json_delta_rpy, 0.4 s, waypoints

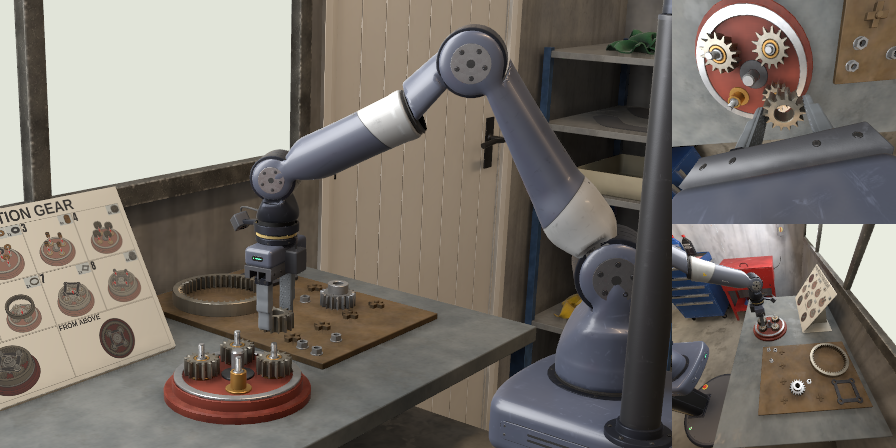R 503 239 122, 0 -1 -100, 20 -98 0, 54. Base. Camera -532 1414 673, 60 -76 -25, -78 -62 2

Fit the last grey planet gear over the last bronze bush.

{"arm": {"position": {"x": -6.6, "y": 87.8, "z": 3.5}, "rotation": {"roll": 0.3, "pitch": 0.0, "yaw": 1.1}, "grip": 0.40}}
